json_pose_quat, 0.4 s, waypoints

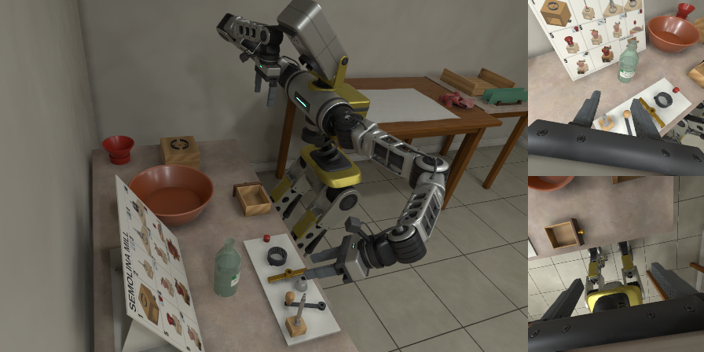R 223 -80 322, 1 0 -100, 0 -100 0, 110. L 362 602 222, 63 -47 -62, -67 -73 -13, 50. Base. Camera 751 1068 856, -37 -73 -57, -92 37 12
{"right": {"position": [0.223, -0.080, 0.322], "rotation": [0.000, -1.000, 0.001, -0.003], "gripper": 0.110}, "left": {"position": [0.362, 0.602, 0.222], "rotation": [0.102, 0.828, -0.355, 0.421], "gripper": 0.050}, "base": [0.000, 0.000, 0.000]}

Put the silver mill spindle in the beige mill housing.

{"right": {"position": [0.219, -0.080, 0.314], "rotation": [0.000, -1.000, 0.000, 0.000]}, "left": {"position": [0.355, 0.640, 0.155], "rotation": [0.115, 0.877, -0.388, 0.259]}}
